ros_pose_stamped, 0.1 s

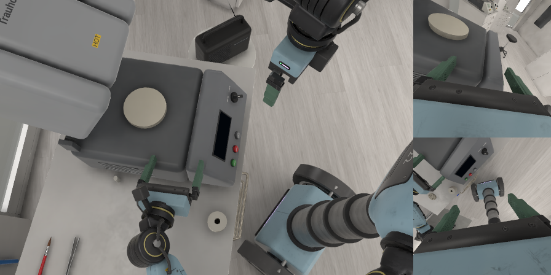R 356 22 438, 0 0 -100, 0 -100 0, 110. L 465 237 190, 41 -85 -33, -85 -48 20, 110. Camera 286 340 963, 20 -25 -95, -78 -62 0
right_pose: {position: {x: 0.3558, y: 0.0218, z: 0.4385}, orientation: {x: -1.000, y: 0.000, z: 0.000, w: 0.000}}
right_gripper: {position: 0.1100}
left_pose: {position: {x: 0.4653, y: 0.2371, z: 0.1904}, orientation: {x: 0.733, y: -0.360, z: 0.452, w: 0.358}}
left_gripper: {position: 0.1100}

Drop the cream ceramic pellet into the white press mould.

right_pose: {position: {x: 0.3561, y: 0.0222, z: 0.4385}, orientation: {x: -1.000, y: 0.000, z: 0.000, w: 0.000}}
left_pose: {position: {x: 0.4626, y: 0.2445, z: 0.1966}, orientation: {x: 0.746, y: -0.347, z: 0.442, w: 0.359}}
